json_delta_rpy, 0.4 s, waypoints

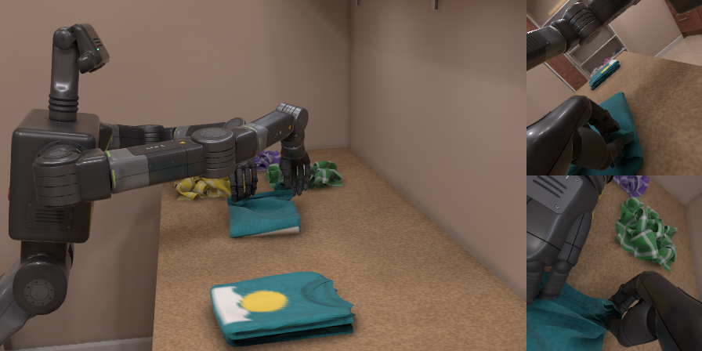R 605 129 52, -7 -21 -98, 31 92 -22, 0, tips 16 43 122, 21 58 125, 4 58 124, -12 54 122, -28 56 110. L 464 150 44, -6 -37 -93, 13 92 -38, 0, tips 16 -43 122, 21 -58 126, 4 -56 125, -13 -52 122, -27 -55 109. Base. Camera 213 -1532 576, 18 95 -27, 98 -20 -4

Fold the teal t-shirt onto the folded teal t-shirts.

{"right": {"position": {"x": -0.5, "y": 6.5, "z": -1.2}, "rotation": {"roll": 4.6, "pitch": -1.7, "yaw": -1.0}, "grip": 0.15, "thumb": {"thumb_x": -1.3, "thumb_y": -10.8, "thumb_z": 2.5}, "index": {"index_x": -0.5, "index_y": 4.0, "index_z": 0.4}, "middle": {"middle_x": 0.0, "middle_y": 4.8, "middle_z": 1.2}, "ring": {"ring_x": 0.0, "ring_y": 8.4, "ring_z": 0.0}, "little": {"little_x": 0.0, "little_y": 6.9, "little_z": 0.0}}, "left": {"position": {"x": 2.0, "y": 5.8, "z": -1.6}, "rotation": {"roll": 7.9, "pitch": -1.3, "yaw": -0.6}, "grip": 0.17, "thumb": {"thumb_x": -1.2, "thumb_y": 11.5, "thumb_z": 2.7}, "index": {"index_x": 0.1, "index_y": -3.4, "index_z": -0.2}, "middle": {"middle_x": 0.0, "middle_y": -5.3, "middle_z": 0.6}, "ring": {"ring_x": 0.0, "ring_y": -9.0, "ring_z": 0.0}, "little": {"little_x": 0.0, "little_y": -9.0, "little_z": 0.0}}}
